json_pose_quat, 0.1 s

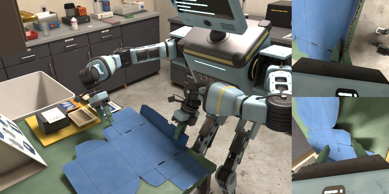R 634 -179 942, 2 51 -86, -2 -86 -51, 70. L 457 75 900, 30 -15 -94, -95 -1 -30, 10. Base. Camera 1094 653 1562, -56 -68 -48, -75 66 -5
{"right": {"position": [0.634, -0.179, 0.942], "rotation": [0.266, -0.964, 0.013, -0.005], "gripper": 0.070}, "left": {"position": [0.457, 0.075, 0.900], "rotation": [0.057, -0.693, 0.700, -0.161], "gripper": 0.010}, "base": [0.000, 0.000, 0.000]}

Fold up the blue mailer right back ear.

{"right": {"position": [0.643, -0.194, 0.912], "rotation": [0.322, -0.947, 0.013, -0.004]}, "left": {"position": [0.457, 0.077, 0.900], "rotation": [0.048, -0.694, 0.698, -0.169], "gripper": 0.006}}
